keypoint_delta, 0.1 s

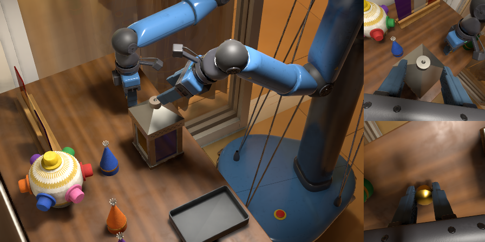R -158 1180 1149, 0 100 0, 28 0 -96, 29. L -37 974 978, -66 71 24, 34 0 94, 59. Base. Camera 1233, 0 75 67, 100 0 0

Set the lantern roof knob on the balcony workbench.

R500511500508501472492501527 L489514502502500501501500502
